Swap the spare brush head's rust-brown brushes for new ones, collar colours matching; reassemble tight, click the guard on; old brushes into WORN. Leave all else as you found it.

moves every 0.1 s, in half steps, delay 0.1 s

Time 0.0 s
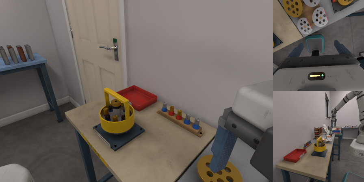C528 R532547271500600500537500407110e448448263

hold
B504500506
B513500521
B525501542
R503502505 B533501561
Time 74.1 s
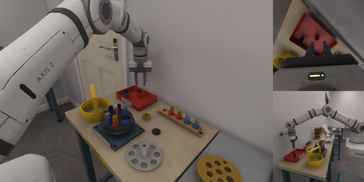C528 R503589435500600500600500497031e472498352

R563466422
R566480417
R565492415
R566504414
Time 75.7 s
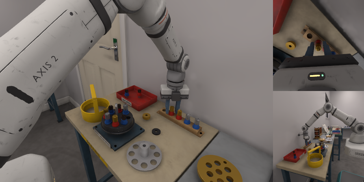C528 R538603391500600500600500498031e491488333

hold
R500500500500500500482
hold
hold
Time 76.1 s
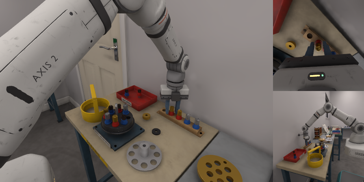C528 R538603391500600500600500498027e491488333

hold
R500498500
R500484500
R500464500500500500493
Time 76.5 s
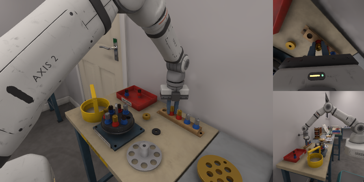C528 R538602391500600500600500498019e491488333

R496440498500500500504
R489424496
R470422489
R447426477
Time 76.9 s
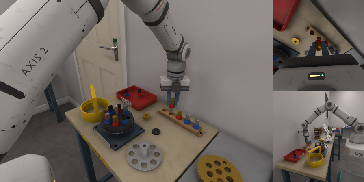C528 R536590391500600500600500498019e488482330

R426440468
R414454462498502501500
R406470461
R403480458
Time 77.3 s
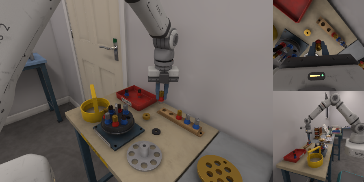C528 R521579384500600500600500497019e478469323

R400490458
R400500458500502500500
R407516460
R415526464
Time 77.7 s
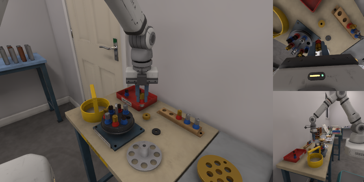C528 R501578376501600500600499496019e466460315

R439534473
R464536485
R485526494
hold
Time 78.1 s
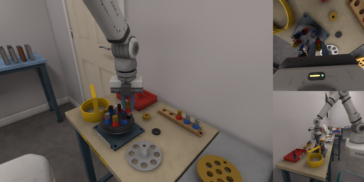C528 R491584371501600500600499496019e461458314

hold
hold
hold
R500508500
R500518500
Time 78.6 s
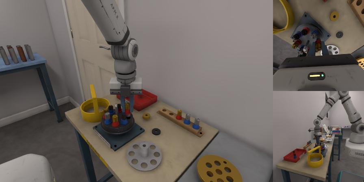C528 R490585371500600500600500496019e461458314

R501524502
R501524502
R500522500
R500518500
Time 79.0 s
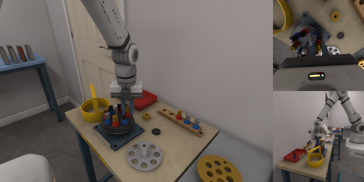C528 R490589371500600500600500496019e463460317

R500510500
hold
hold
R500500500
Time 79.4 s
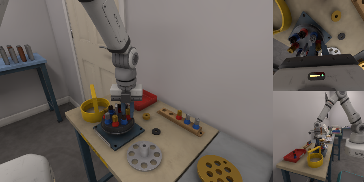C528 R490591371500600500600500496019e463461318

hold
hold
hold
R500500500500500500512
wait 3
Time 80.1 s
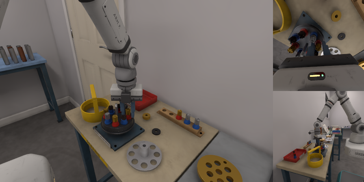C528 R490592371500600500600500496030e463461318

R500494500
R499478498500502500500
R497458497500508500500
R495442491500522500500
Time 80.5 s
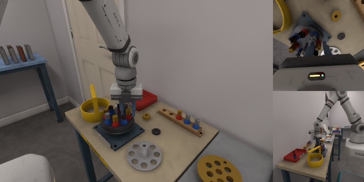C528 R490590371500600500600500496031e463460317

R493444485500538500500
R492462481500556500500
R491486479500568500500
R491506479498574501500
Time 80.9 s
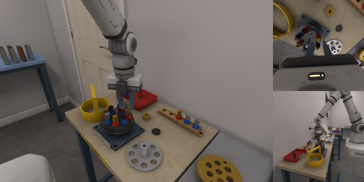C528 R489580369500600500596500471031e459455310

R492524481501568502500
R493544482501554502500
R494552487500536500500
R496548493
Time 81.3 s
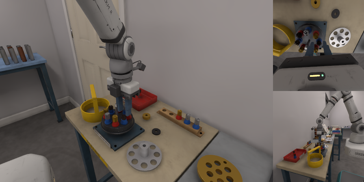C528 R487583365500600500576500434031e459455310

R499534498500504500500
hold
R500504500
hold
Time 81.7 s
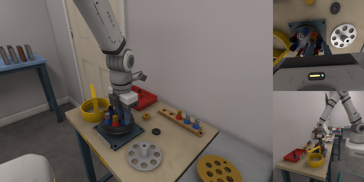C528 R487591364500600500568500426031e461458314

hold
R500500500500500500482
hold
hold
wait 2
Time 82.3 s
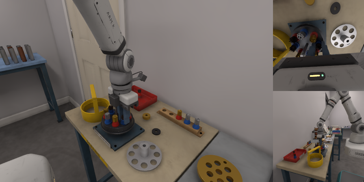C528 R487591364500600500568500426020e461458314

hold
R500492500
R500474500500500500493
R500448500500500500504
R500420503
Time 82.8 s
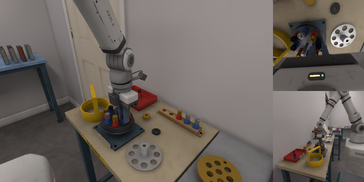C528 R487590364500600500568500426019e461457313

R500410513500498500500
R502420530500496500500
R504444554500490500500
R508472582500484500500
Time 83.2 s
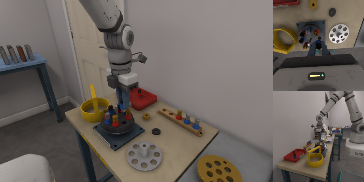C528 R487573367500600500569500427019e456453304

R511498600500478500500
R510520609500474500500
R510536609500472500500
R509546604500472500500
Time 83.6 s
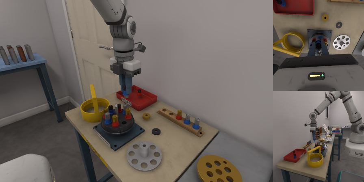C528 R488571382500600500577500436019e459458316

R509552602502472499500
R509556599503474500500
R508562597503476500500
R510568593500478500500
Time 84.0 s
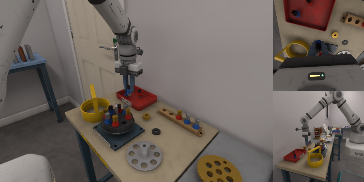C528 R490581406500600499589500454019e463472333

R508570585502482499500
R506570573502486499500
R505564556503492500500
R504552533
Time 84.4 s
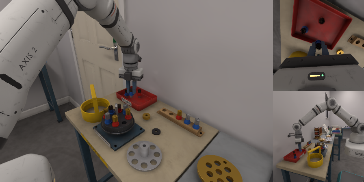C528 R492595423500600499594500466019e466489348

R503532516502498499500
R501514504
hold
hold
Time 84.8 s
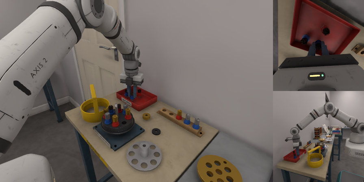C528 R492603428500600500595500468019e467496352

hold
hold
R499498498500500500512
hold
hold
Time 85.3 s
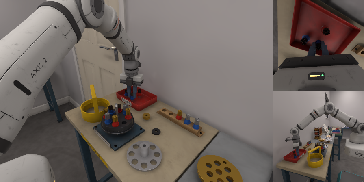C528 R492603428500600500595500468019e467496352

R500500500
hold
hold
R500492500
R500474500
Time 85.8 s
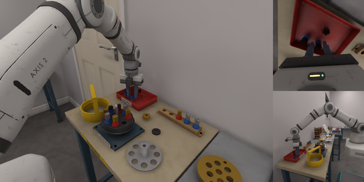C528 R492603428500600500595500468031e467496352

R502450499
R503424495
R514412488
R531414472500498500500
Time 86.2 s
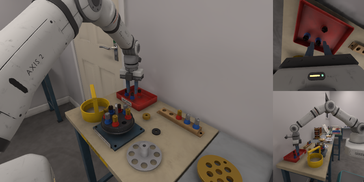C528 R493594428500600500595500468031e466491350

R549428456498494501500
R566446442498492501500
R576464435500490500500
R582478429500488500500
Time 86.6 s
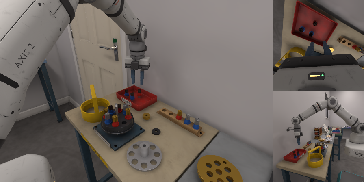C528 R502579420500600500596500471031e469482342

R582488427500486500500
R584498425500484500500
R584506425499484498500
R583510428499486498500
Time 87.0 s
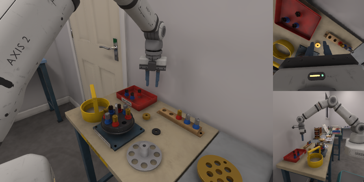C528 R518576405500600501598501480031e476477333

R582516429499486498500
R582522429500486500500
R582530429500488500500
R579536432500490500500
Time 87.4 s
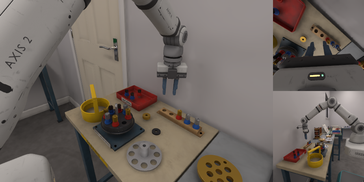C528 R535579391500600500600500491031e484476327

R570544437499492498500
R554550452499494498500
R534556469
R515562487500498500500
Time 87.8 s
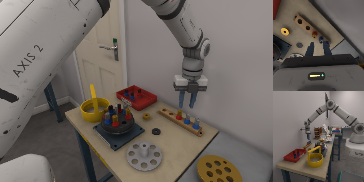C528 R549588378500600500600500497031e493480323

R505564496
R500554500
R500538500
hold
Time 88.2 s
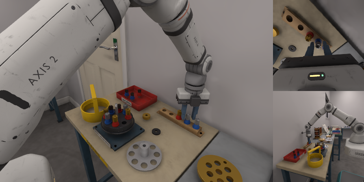C528 R551600377499600500600501498031e497486325

hold
hold
hold
R500500500500500500482
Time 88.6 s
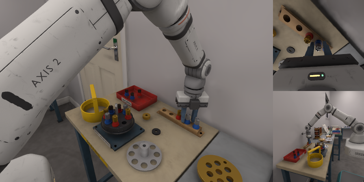C528 R551602377500600500600500498031e498487326

hold
hold
hold
R500498500
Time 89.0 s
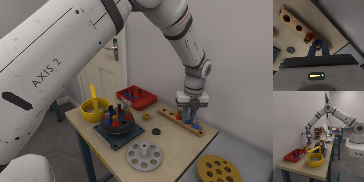C528 R551603377500600500600500498019e498487326

R498484501500500500493
R497464500500500500504
R490438498500502500500
R478418495500504500500
R455412490500510500500
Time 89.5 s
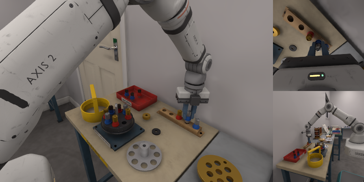C528 R551596377500600500600500497019e496483324

R434418487500518500500
R418432482500526500500
R408446483498532501500
R401458481498538501500
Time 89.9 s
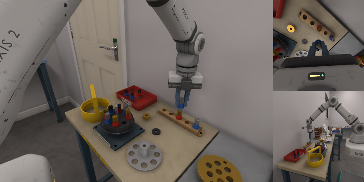C528 R539580374500600500599500486019e485470318

R397468479498542501500
R396476478501546502500
R394484479501546502500
R394492479500544503500
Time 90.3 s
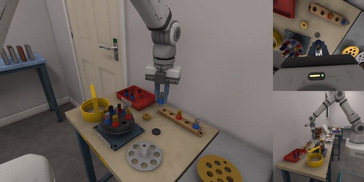C528 R521574371500600500593499462019e471460311

R394502479498542501500
R397512479498538501500
R404522481500530500500
R429534486501520502500
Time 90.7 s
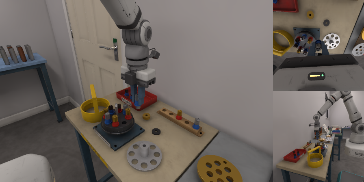C528 R497573366500600500575499434019e460454305

R457546492501512502500
R482548497
R494546499
R499530498
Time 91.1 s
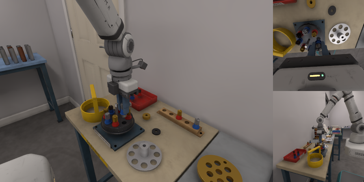C528 R487581364500600500567500426019e458454307

hold
R500500500
hold
hold
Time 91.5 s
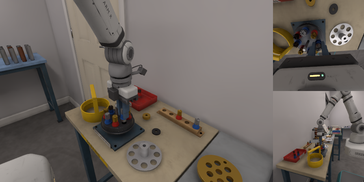C528 R486585364500600500568500426019e459456310

R501508502
R501518502
R500524500
R500524500
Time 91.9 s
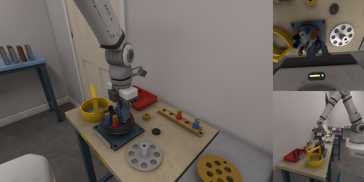C528 R487588364500600500568500426019e460456311

R500522500
R500518500
R500510500
hold
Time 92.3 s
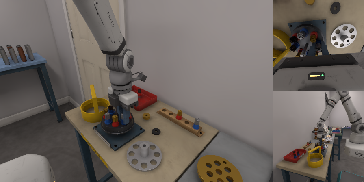C528 R486591364500600500568500426019e461458314

hold
R500500500
hold
hold
hold
R500500500500500500512
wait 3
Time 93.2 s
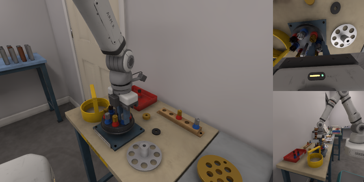C528 R486592364500600500568500426027e461458314

hold
hold
R500494500
R500478500
R500454500
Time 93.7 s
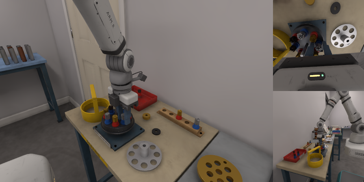C528 R486591364500600500568500426031e461458314

R498426501
R494412505
R484414516
R472432529
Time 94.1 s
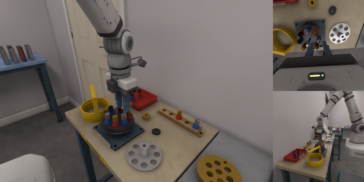C528 R486576365500600501568500426031e457453306

R459458545
R449488555
R448520559
R455542553
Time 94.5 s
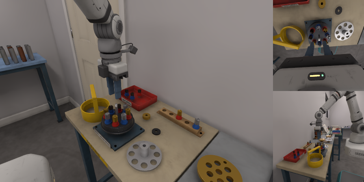C528 R477569374500600500568500426031e452452304

R470556533
R486562514
R495570504
R500570500
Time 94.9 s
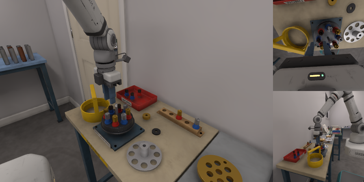C528 R472581380500600500568500426031e452457315

R500558500
R502538499
hold
R500504500
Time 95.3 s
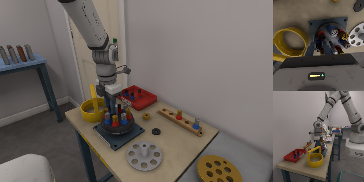C528 R472591380500600500568500426031e455461322

hold
hold
R500500500500500500482
hold
hold
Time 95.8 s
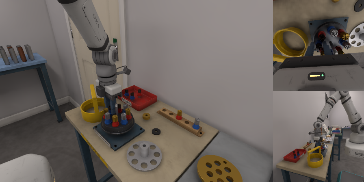C528 R472591380500600500568500426031e455461322

hold
R500498500
R500484500
R500464500500500500493
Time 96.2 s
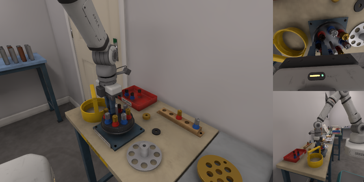C528 R472591380500600500568500426019e455461322

R500436500500500500504
R501414502
R510416512500498500500
R520432527500494500500
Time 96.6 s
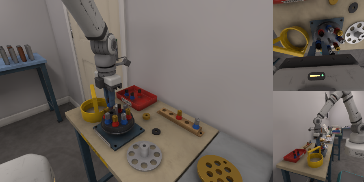C528 R472580380500600500568500426019e453457315

R537464547498488501500
R551488564500484500500
R561514577500478500500
R564530580500474500500
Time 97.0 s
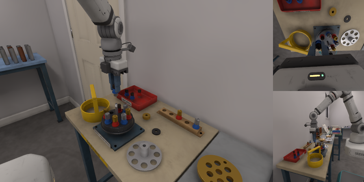C528 R479571389500600500573500431019e455458317

R562544578500472500500
R561552577502472499500
R559556574502474499500
R556560573502474499500
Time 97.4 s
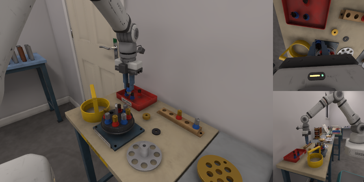C528 R491579404499600499584500446019e463470332

R557564572502476499500
R555566569502478499500
R550564563502482499500
R542560554502486499500
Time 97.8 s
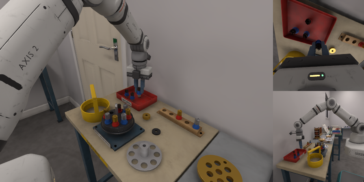C528 R502590417499600499591500460019e471487345

R530550540502492499500
R520536525502496499500
R509518511
R503506503
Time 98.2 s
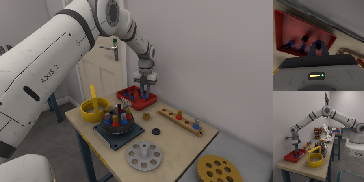C528 R509601427500600500595500467019e476501352

hold
hold
R500500500500500500512
hold
